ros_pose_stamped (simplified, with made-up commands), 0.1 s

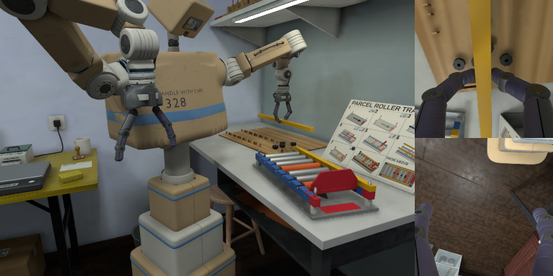R 270 -276 245, 0 0 -100, 0 100 0, 126, tips 0 -74 146, 0 74 147. L 44 658 147, 0 0 -100, 37 93 0, 13, tips 0 14 145, 0 -15 146. Base. Camera 843 -610 428, -71 66 -24, 68 73 -3
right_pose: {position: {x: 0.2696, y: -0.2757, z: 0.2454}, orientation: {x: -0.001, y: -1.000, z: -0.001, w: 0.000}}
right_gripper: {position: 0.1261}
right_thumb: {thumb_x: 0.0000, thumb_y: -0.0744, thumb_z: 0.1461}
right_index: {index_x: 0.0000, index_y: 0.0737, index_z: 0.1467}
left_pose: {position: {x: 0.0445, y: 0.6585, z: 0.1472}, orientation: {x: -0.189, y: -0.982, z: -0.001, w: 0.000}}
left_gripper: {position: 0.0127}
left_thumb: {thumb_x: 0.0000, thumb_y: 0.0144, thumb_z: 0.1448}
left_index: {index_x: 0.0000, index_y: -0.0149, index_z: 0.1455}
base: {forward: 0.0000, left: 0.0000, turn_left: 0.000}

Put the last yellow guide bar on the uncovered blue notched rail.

right_pose: {position: {x: 0.2693, y: -0.2756, z: 0.2455}, orientation: {x: 0.000, y: -1.000, z: -0.001, w: 0.000}}
right_index: {index_x: 0.0000, index_y: 0.0736, index_z: 0.1468}
left_pose: {position: {x: 0.0442, y: 0.6587, z: 0.1476}, orientation: {x: -0.189, y: -0.982, z: -0.001, w: 0.001}}
left_gripper: {position: 0.0000}
left_thumb: {thumb_x: 0.0000, thumb_y: -0.0112, thumb_z: 0.1297}
left_index: {index_x: 0.0000, index_y: 0.0234, index_z: 0.1211}
base: {forward: 0.0397, left: -0.0408, turn_left: 0.013}
